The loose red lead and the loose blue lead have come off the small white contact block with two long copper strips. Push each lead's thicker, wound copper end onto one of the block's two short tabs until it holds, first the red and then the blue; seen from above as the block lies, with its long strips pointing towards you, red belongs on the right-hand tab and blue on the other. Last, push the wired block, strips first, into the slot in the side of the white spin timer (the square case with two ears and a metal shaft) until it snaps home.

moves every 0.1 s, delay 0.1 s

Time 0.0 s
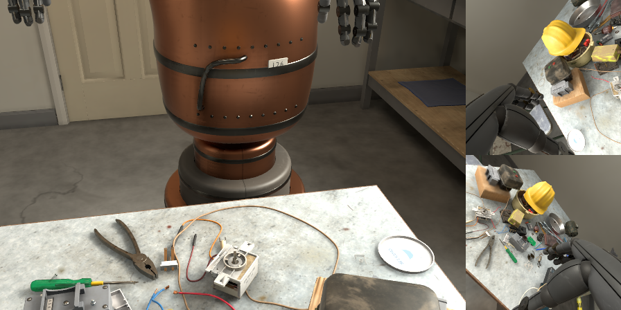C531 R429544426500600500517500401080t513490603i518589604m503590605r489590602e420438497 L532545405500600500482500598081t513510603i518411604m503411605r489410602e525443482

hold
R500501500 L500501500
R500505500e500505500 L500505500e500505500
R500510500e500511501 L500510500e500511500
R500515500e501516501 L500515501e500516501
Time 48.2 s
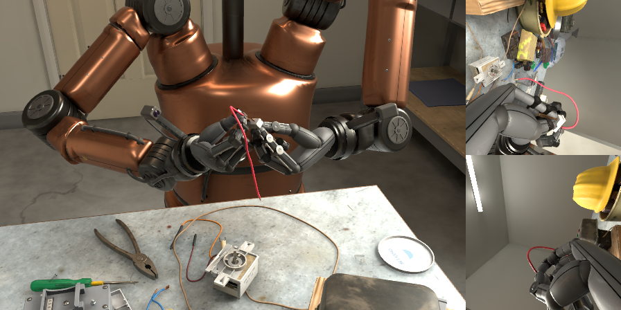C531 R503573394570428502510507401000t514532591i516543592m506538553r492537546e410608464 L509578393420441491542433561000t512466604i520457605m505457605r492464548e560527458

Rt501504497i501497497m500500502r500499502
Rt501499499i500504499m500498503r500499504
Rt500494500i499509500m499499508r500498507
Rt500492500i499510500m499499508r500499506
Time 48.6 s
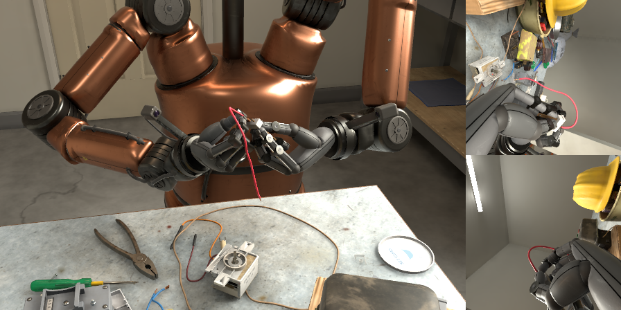C531 R503573394570428502510507401000t515532590i516546591m506536556r492535550e410609464 L509578393420441491542433561000t512466604i520457606m505457605r492464548e560527458

Ri499508501m500500505
Rm500500502r500499503
Rt500499500m500500502
hold
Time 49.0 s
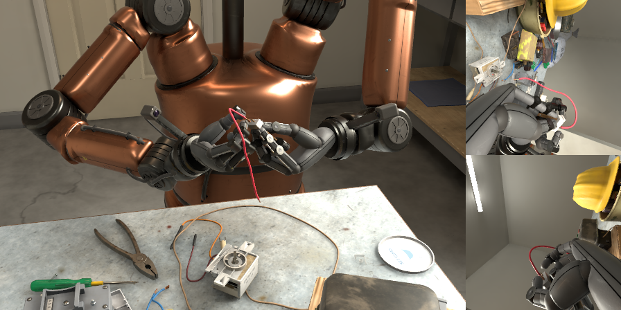C531 R503573394570428502510507401007t515525590i515554592m505536561r492534555e410608464 L509578393420441491542433561000t512466604i520457606m505457605r492464548e560527458

hold
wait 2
R495502500 Lt502493498
R489505500
R483507501499502504500e486495510 L499499500
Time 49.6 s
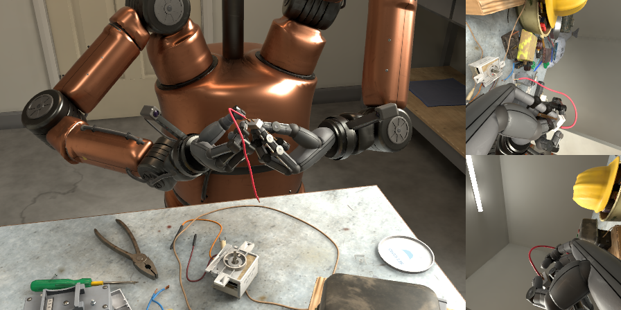C531 R503573394570428502510507401007t515525590i515554592m505536563r492534555e410608464 L509578393420441491542433561000t512466604i520457606m505457605r492464548e560527458

R480506502498504509500
R480502503498506512500
R482500503498507514500
R483500504498508516500 L502500501499500498500
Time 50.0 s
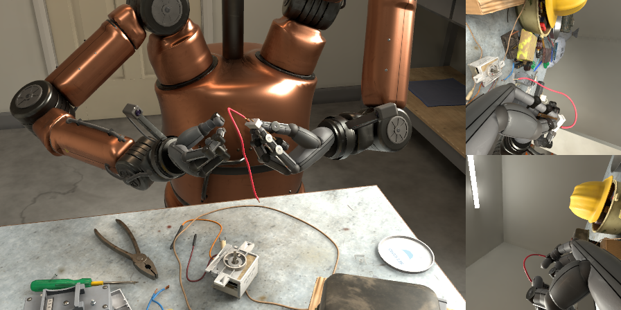C531 R494576394579439498502505400007t515525590i515554592m505536563r492534555e401604471 L509577393420441491542433561000t513466604i520457606m505457605r492464548e560527458

R483500504497508516500 L503500502497500496500
R483499505497508516500 L503500502496499493500
R483499504498508516500e485490517 L504501502495499492500
R484499505497507516500 L505501502495499491500
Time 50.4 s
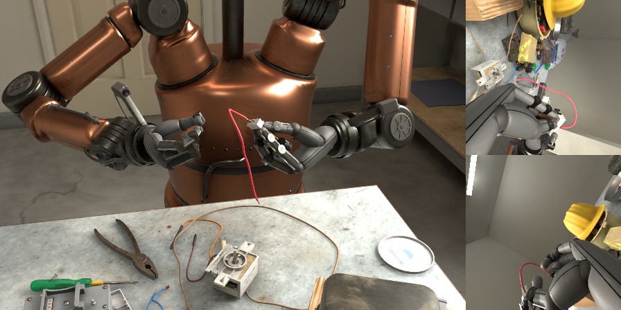C531 R488576395589456491491501400007t515525590i515554592m505536563r492534555e396604478 L510578394416446493538433564000t513466604i520457606m505457605r492464548e560526459

R485500504497507516500 L505501502495499490500
R486502502498507516500 L504501502494499490500
R488504500499506516500 L504501502494499491500
R490507496500504517500 L505502502495499491500i499503499m500505497
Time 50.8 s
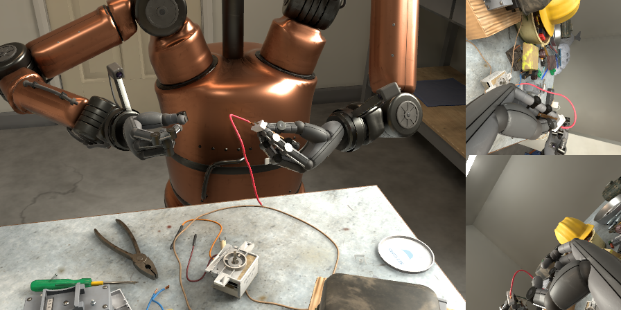C531 R481577397596478482481495402007t515525590i515554592m505536563r492534555e387587481 L512579394410458496528434570000t513466604i520457606m505457605r492464548e560522461

R493509492502501518500 L505501502495500490500
R494510490503500518500 L505501502495500490500
R495511490502500517500 L505501502494499491500
R495512490502500518500 L504501502494499491500
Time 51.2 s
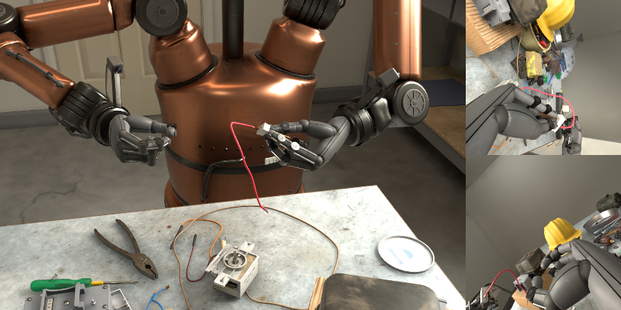C531 R478582394598504479480492402007t515525590i515554592m505536563r492534555e385567479 L514580395404471498518436575000t513466605i520457606m505457605r492464548e559519463

R496511490503500518500 L504501503495499490500
R496511490503500518500 L505501503495499490500
R496511490503500518500 L505501503494499491500
R496511490503500518500 L504501502494499491500
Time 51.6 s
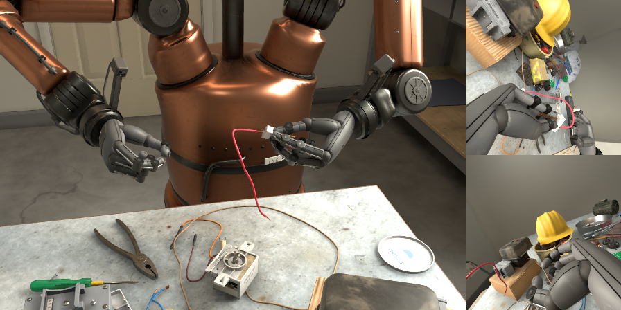C531 R475589389592533480483490402007t515525590i515554592m505536563r492534555e391545473 L516581396401486498506442581000t513466605i520457606m505457604r492464548e559515466

R496511489502500518500 L504501502495499490500
R496512490502500518500 L504501502495499490500
R496512490503500518500 L504501503495499490500e494493506
R496512490503500518500 L504501502494499491500
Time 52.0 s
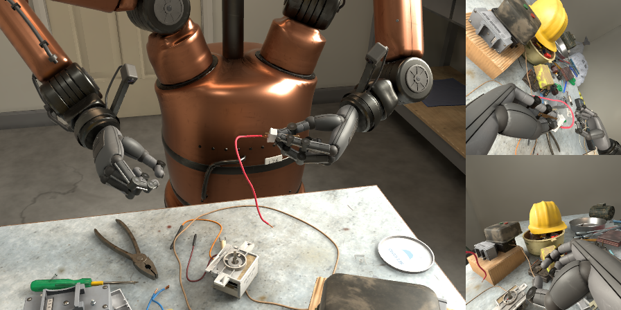C531 R473595384580557482485490402007t515525590i515554592m505536563r492534555e401530467 L517582397400500497497448585000t513466605i520457606m505457604r492464548e557511469

R496512489503500517500 L504500503494500491500
R496512489502500518500 L504501503495499490500
R497513490502500518500 L504501503495499490500
R498514491502499517500 L504501502495499491500
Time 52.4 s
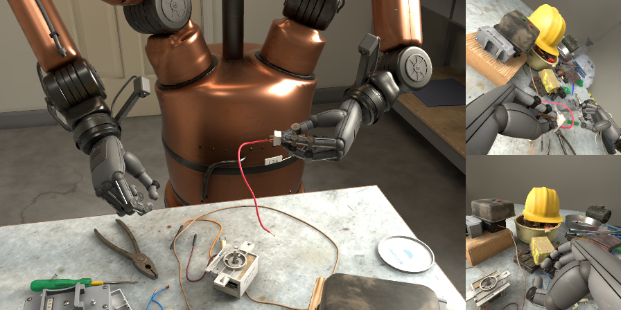C531 R471600380565574485488490401007t515525590i515554592m505536563r492534555e412522463 L519583398401512495490455589000t513466605i520457606m505457604r492464548e556509471

R500517491503497517500 L504501502495499491500
R502520491503493516500 L503501503494499491500
R504523493503490514500 L503501503494499491500
R505525494503489513500 L503502503496500491500
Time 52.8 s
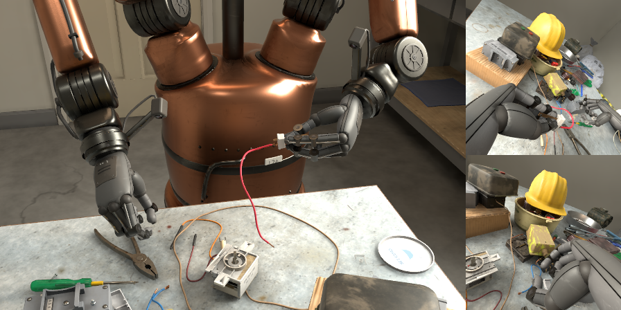C531 R470609376544589492498492400007t515525590i515554592m505536563r492534555e427519454 L521584399404527492482466592000t513466605i520457606m505457604r492464548e555506474

R506525493502489513500 L503501502496500492500
R506523494502490512500 L503500502496499493500
R505520495502491511500 L502500502497499494500
R503515496502493508500 L501500501498500496500
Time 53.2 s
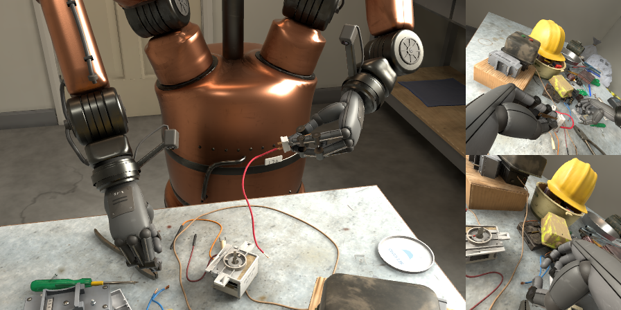C531 R472620374527596501515497401007t515525590i515554592m505536563r492534555e434524448 L522585400408537489478473594000t513466605i520457606m505457604r492464548e554504476

R502511497501495506500 L501500501498500497500
R502506499
L501500501
hold
